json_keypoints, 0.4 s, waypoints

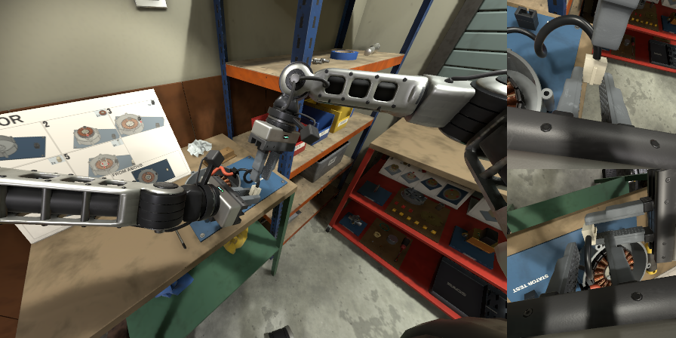R 409 -112 146, -19 38 -91, -40 82 42, 30. L 395 -84 96, 37 -76 -53, -90 -44 0, 21. Base. Head -14 40. Camera 122 -21 419, 74 -19 -65, -25 -97 0
{"right": {"points": [432.3, -157.3, 254.9, 419.4, -132.6, 135.5, 399.5, -91.7, 156.7]}, "left": {"points": [350.0, 7.6, 159.1, 376.6, -92.9, 95.8, 413.2, -74.9, 95.7]}, "base": [0.0, 0.0, 0.000], "head": [-0.250, 0.701]}

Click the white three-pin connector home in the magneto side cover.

{"right": {"points": [439.7, -165.1, 228.5, 416.6, -127.2, 114.2, 398.0, -89.5, 141.5]}, "left": {"points": [349.7, 7.6, 159.3, 385.5, -88.3, 95.9, 403.7, -79.4, 95.8]}}
